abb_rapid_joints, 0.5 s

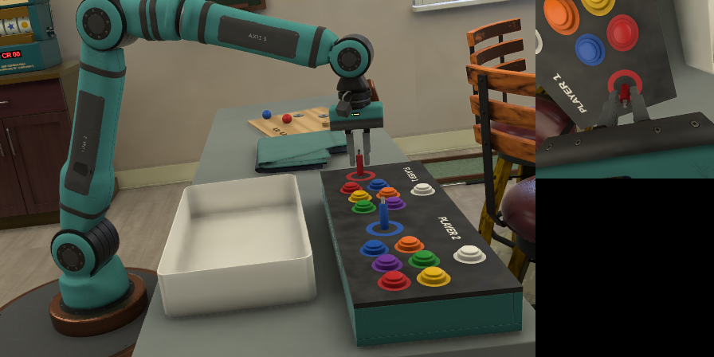R joints 24 15 92 0 72 -94, 738 -304 851, 0 0 -100, -94 35 0, 20. Base. Camera 393 -1473 1238, 11 94 -32, 98 -16 -12
MoveAbsJ [24.1,15.4,92.2,-0.2,72.0,-93.8], vmax, fine, tool0;
g_MoveTo 20.0;
Set_base [0.0,0.0,0.0];

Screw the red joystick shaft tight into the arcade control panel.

MoveAbsJ [24.2,15.6,91.9,0.0,72.6,-93.6], vmax, fine, tool0;
g_MoveTo 0.0;
